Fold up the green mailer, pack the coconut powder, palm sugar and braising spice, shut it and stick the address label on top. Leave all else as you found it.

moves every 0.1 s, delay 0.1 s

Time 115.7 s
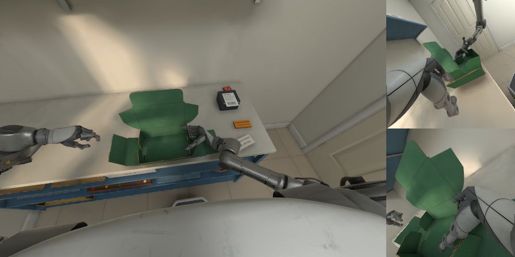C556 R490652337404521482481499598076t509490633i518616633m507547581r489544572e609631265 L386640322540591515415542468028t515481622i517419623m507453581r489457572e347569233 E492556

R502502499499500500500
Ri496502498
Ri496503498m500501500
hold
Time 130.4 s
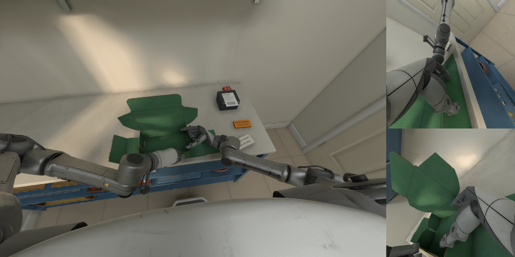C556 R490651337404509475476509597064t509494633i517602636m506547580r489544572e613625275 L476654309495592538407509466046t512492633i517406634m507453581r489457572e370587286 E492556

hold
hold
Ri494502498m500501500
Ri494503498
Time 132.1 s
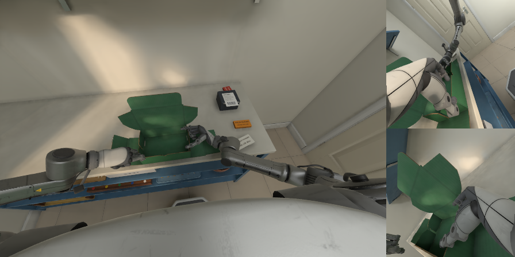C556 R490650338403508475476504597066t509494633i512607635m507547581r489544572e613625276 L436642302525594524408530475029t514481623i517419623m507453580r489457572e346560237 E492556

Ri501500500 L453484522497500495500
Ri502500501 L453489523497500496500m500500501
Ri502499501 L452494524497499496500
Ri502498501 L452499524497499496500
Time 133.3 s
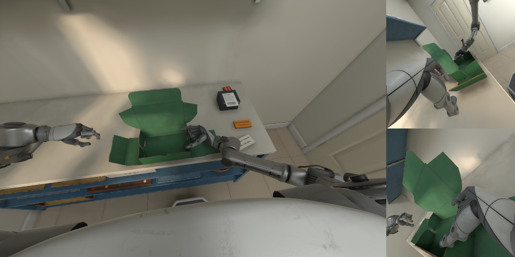C556 R490650337403508476476504597065t509495633i517604636m507547580r489544572e614625275 L386640324541590514415543470028t515480622i517418623m507453581r489457571e346560241 E492556

hold
hold
hold
hold
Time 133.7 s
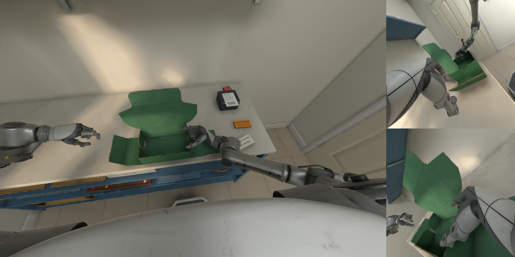C556 R490650337403508476476504597064t510495634i517603637m507547580r489544572e613625275 L386640324540591514414542470028t515480622i517418623m507453581r489457571e346560241 E492556

Ri500501500
Ri500502499
hold
Ri499502499
Ri499503499
hold
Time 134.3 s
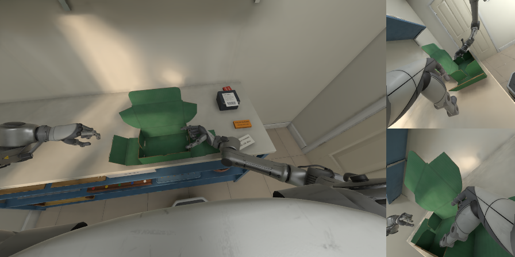C556 R490650337403508476476504597065t510495634i517605636m507547580r489544572e613625275 L386640324540591514414542470028t515480622i517418623m507453581r489457571e346560241 E492556

Ri499501500
Ri499500500
Ri499499500
Ri499498500m499500501
hold
Li500499501
Ri499499500 Lt499504505i500494507m500500508r500501503
Lt497513511i502483512m499494528r499502520
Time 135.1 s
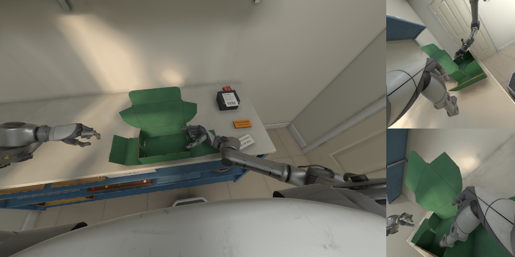C556 R490650337403508476476504597064t510495634i517604636m506547581r489544572e613625275 L386640324540591514414542470029t515480622i517418624m507453581r489457571e346560241 E492556

Ri499499500m501500500 Lt495523511i503479510m499467548r498478550
Ri499498501 Lt496523505i505481504m501445542r498440554
Rm501500499 Li505491500m502450523r500439534
Lt499507498i504495499m500474504r501460508
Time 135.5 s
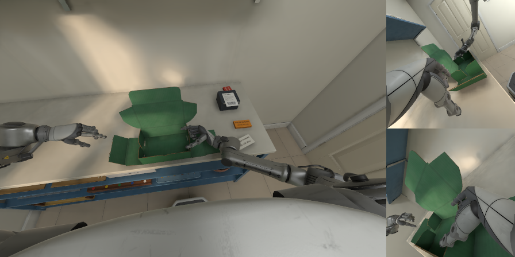C556 R490650337403508476476504597064t510495634i517604636m507547581r489544572e613625275 L386640324540591514414542470079t510503635i520393636m506422631r487434624e346560241 E492556

Lm500484500r501481499
Ri499500500 Lr501490499
Ri499501499 Li501499500
Ri499502499
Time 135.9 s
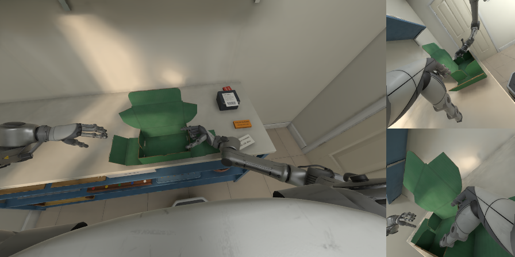C556 R490650337403508476476504597064t510495634i516603637m507547580r489544572e613625275 L386640324540591514414542470104t509510633i524388635m507389636r488389632e346560241 E492556

Ri499503499m499500500 Lr500499500
hold
L500501500502499500500t501494501i500504501m500503500r500503500
L499504500505499501500t502490501i500507501m500507500r500507500
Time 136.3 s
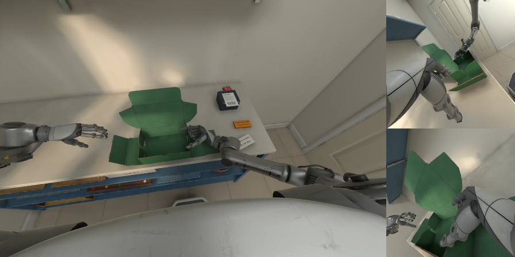C556 R490650337403508476476504597065t510495634i516605636m506547580r489544572e613625275 L386640324540591514414542470104t509510633i525387635m507388635r489387632e346560241 E492556

Rm500500501 L498506499508498502500t502488501i500509500m500510500r500510500
Ri500501500 L499506500509498502500t502489500i500510500m500510500r500510500
L499506500509498502500t502490500i500510500m500510500r500510500
L499507500508498502500t502490500i500510500m500510500r500510500
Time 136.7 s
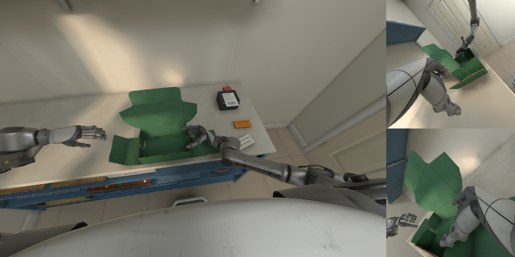C556 R490650337403508476476504597065t510495634i516606636m506547581r489544572e613625276 L385642325538590523414543472082t511496634i525399636m507398635r489398632e346561238 E492556

Rm501500500 L499507500508498502500t502490500i500510500m500511500r500510500
Ri499501499 L499507499509499502500t502490500i500510500m500511500r500511500
L499507499509498502500t500497500i500510500m500506500r500510500
Ri499502499 L498507499509498502500t500498500i500504500m500505500r500505500
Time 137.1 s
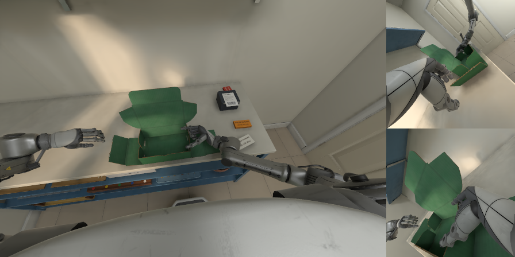C556 R490650337403508476476504597066t510495634i517607636m507547581r489544572e613625276 L384645325535587535414544475055t513484634i525412636m507412635r489411632e346564234 E492556

Rm499500499 L498507500508498502500t500502500m500501500r500503500
Ri499501500 L499507500508498502500t500493499i500504499m500503499
Ri499499500 L499506500509498501500t500499500i500502500m500502500
L499507499509498502500t500499500m500501500
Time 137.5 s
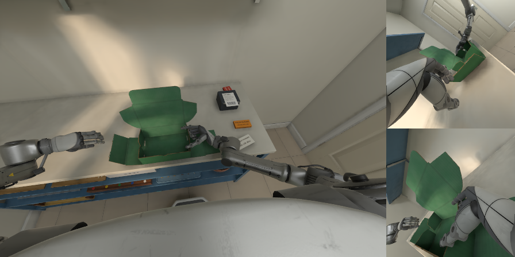C556 R490650337403508476476504597066t510496634i517608635m506547580r489544572e613625276 L382648325531583546413545478049t513482634i525418636m506416635r489417632e347567230 E492556

Ri499498500 L499507499509498502500t500501500i500499500m500501500
L499507500508498502500m500501500
Ri499498501 L499507500508498502500
L498507500508498502500
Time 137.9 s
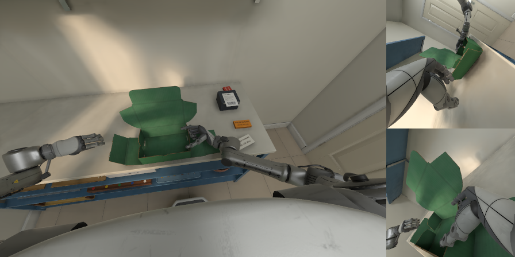C556 R490650337403508476476504597065t510496634i517606636m506547580r489544572e613625276 L381650326528577557413545482046t514480634i525418635m506418635r489417632e348572226 E492556

Ri498497501 L499507499509498502500
L499507499509498502500
Ri499499500 L505508500507499501500
Ri499501499 L516510503
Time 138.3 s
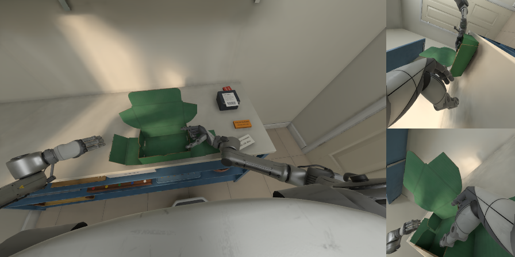C556 R490650337403508476476504597064t510496634i516604637m506547580r489544572e613625276 L380653326524570567412545485046t514480634i525418635m506418635r489417632e349578222 E492556

Ri500504499 L526509504
Ri500507498 L530504504
Ri500508497 L528493504500500503500
Ri499507497 L523480503499500507500
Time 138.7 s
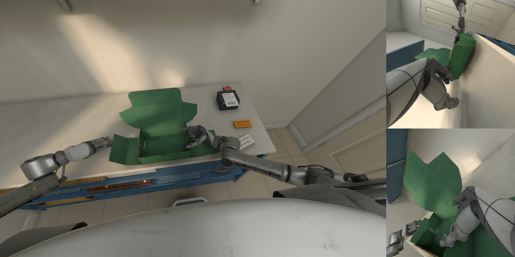C556 R490650337403508476476504597065t510496634i516605636m506547580r489544572e613625276 L389657327524568569412545486046t514480634i525418635m506418635r489418632e351583222 E492556

Ri499508497m501500501 L520474503499500508500
Ri499508497 L522476502499500506500
Ri499508497 L524479503
Ri499508497 L525480504500500502500
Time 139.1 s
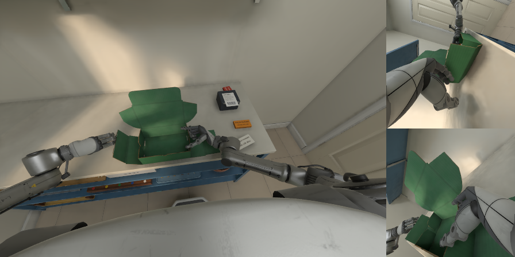C556 R490650337403508476476504597066t510496634i516609635m507547581r489544572e613625276 L397649329517571568408536485046t514480634i525418635m506419635r489418632e349577221 E492556

Ri499508497 L527483504m500499500
Ri499507497 L528487504500500498500
Rm499500499 L529491504500500495500
L530492504501500494500
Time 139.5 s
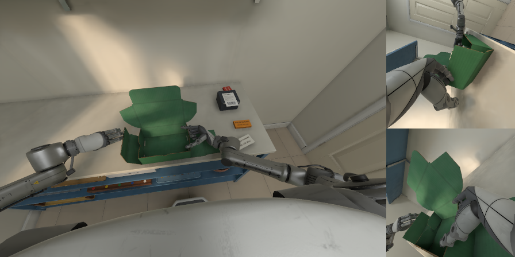C556 R490650337403508476476503597068t510496634i517613634m507547581r489544572e613625276 L408642331516572568408536485046t514480634i525418635m506419635r489418632e349576222 E492556

L531495504501501494500
Ri498505498 L531499504501501493500
L531503504502500492500
Ri498504498 L530507504502500491500
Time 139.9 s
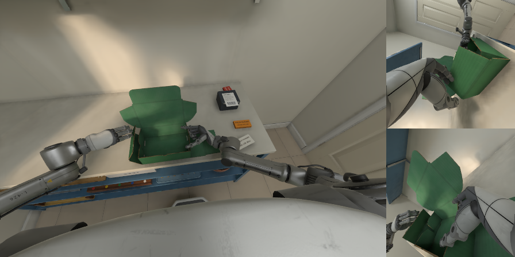C556 R490650337403509476476503597069t510496634i517613634m506547580r489544572e613625276 L420640333523569569411544486045t514480634i525420635m506418635r489418632e351584224 E492556

L528511504501500496500i500497500
R502509499502500500500i498501499 L526514504499500504500
R502510499500501500500 L522517504498500512500
R502511499499501500500i497500500m501499500 L516520502497500516500i501499501
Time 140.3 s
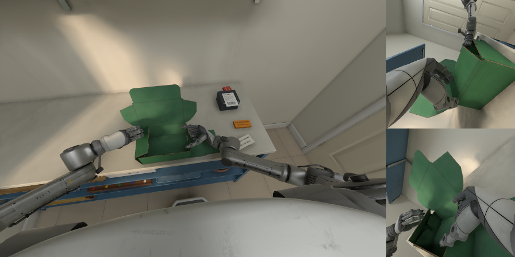C556 R490650337403509475476503597069t510496634i517615633m506547580r489544572e613625276 L432644334526567569413548486046t514480634i524418635m506418635r489418632e356595227 E492556

Ri496500500 L510524501498500515500t500497500i500503500m500503500r500504500
R501510499500500500500i495499499 L505527500498500511500t501496500i500505500m500505500r500506500
L502523500499500508500i501500500r500506500
Ri494500499m500501501 L500514501501500508500t500501500i501499500m500505500r500506500
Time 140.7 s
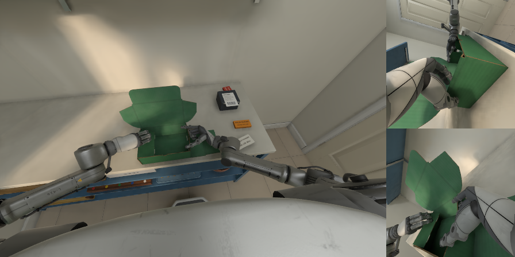C556 R490650338403509476476506597068t510496634i519613634m507546580r489544572e612625275 L436654335512573568406530485043t514479634i524418635m506421635r489421632e356596234 E492556

Ri494501499 L499507501502500508500m500505500r500506500
Ri494499500 L498506501502499508500t500496500i500504500m500501500r499500500
R502510500i494497500 L497507501502499509500t501488498i500507499m500503499
Ri494496500m499500500 L497508501502499509500t500493499i500505499m500502499
